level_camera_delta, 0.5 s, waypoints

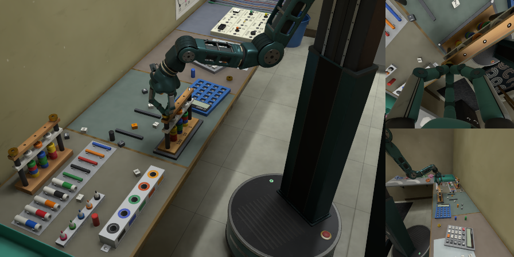R -87 816 1094, 0 100 1, 100 0 -2, 2, tips 0 -10 151, 8 5 150, -7 4 150. Base. Camera 1008, 0 63 77, 100 0 0

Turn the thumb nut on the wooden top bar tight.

R500506500500524500507t500498501i504502503m496502503 B500500500
